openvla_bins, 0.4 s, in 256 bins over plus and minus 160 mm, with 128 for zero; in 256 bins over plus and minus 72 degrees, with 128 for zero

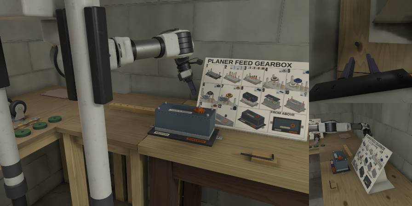R 202 -59 1212, 40 89 21, -18 30 -94, 36. Base. Camera 399, -1 -95 -31

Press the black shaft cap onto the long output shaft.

171 151 132 129 127 129 83 128 128 128
